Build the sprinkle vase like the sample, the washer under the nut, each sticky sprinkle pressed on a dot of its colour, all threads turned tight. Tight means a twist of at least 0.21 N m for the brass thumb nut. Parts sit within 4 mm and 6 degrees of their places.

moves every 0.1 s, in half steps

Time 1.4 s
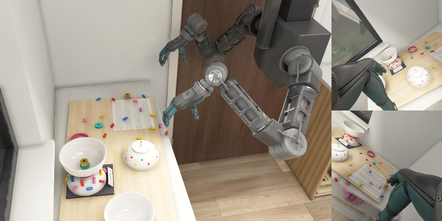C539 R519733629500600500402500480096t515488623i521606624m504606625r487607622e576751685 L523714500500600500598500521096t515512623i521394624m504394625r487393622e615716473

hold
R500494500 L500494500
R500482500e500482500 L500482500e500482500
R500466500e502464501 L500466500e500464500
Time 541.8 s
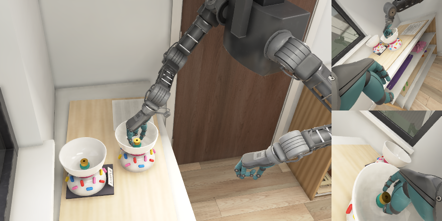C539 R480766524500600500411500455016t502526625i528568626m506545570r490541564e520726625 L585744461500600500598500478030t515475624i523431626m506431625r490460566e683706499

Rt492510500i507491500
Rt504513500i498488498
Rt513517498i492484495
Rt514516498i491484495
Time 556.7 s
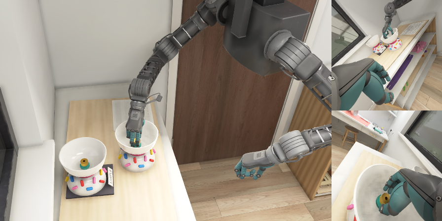C539 R480765524500600499477499403037t515521625i523573626m506573626r490540566e509719635 L585744461500600500598500478030t515475624i523431626m506431625r490460566e683706499

hold
hold
Rt500505500i500494500m500494500
hold
Rt500505500i500493500m500494500
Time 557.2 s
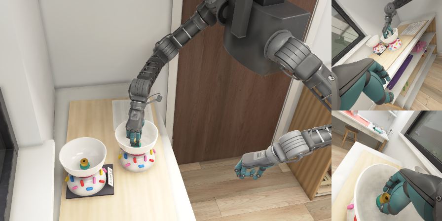C539 R480765524500600499477499403029t515525625i523569626m506569626r490540566e509719635 L585744461500600500598500478030t515475624i523431626m506431625r490460566e683706499

Rt500505500i500494500m500494500
Rt500505500i500494500m500494500
R500502500t499500500i500493500m500499500
R500506500t500503499i500497499m500497499
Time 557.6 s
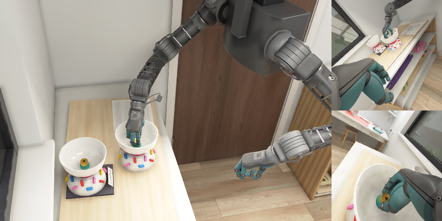C539 R480765524500600499477499403022t515527625i524563626m506565626r490540566e509719635 L585744461500600500598500478030t515475624i523431626m506431625r490460566e683706499

R499508502t501520494i499491497m500489496r500500498
R499508502t504536486i497485494m499483492r500500497
Rt505543480i497481492m499479490r500500497
R499506502r500500497
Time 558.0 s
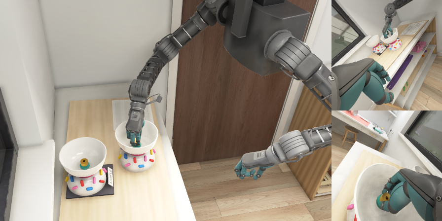C539 R480766524500600499477499403018t516528624i524560625m507564625r490540563e509719635 L585744461500600500598500478030t515475624i523431626m506431625r490460566e683706499

Ri497481492r500500497
Rm497479490r500500497
R500508500503504499500r500500497
R499508502503510499500
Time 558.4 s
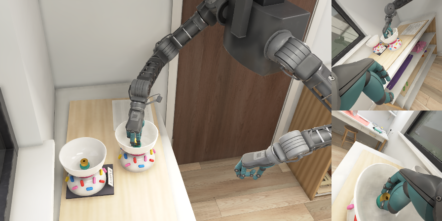C539 R481766524500600499476499403018t516529624i525559625m505564625r490540559e509719634 L585744461500600500598500478030t515475624i523431626m506431625r490460566e683706499

R496506502503520499500r500501498
R496506502502528501500
R496506502502532501500
R496506502500532500500t506541480r500501499
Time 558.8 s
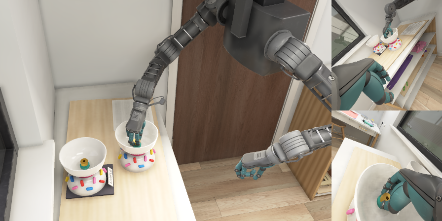C539 R481766523500600500460500408017t514529624i525559625m504564625r490541558e511721634 L585744461500600500598500478030t515475624i523431626m506431625r490460566e683706499

R495506504500534500500
R495506504500534500500
R495508504503534499500t508541480r500501499
R497506505503532499500
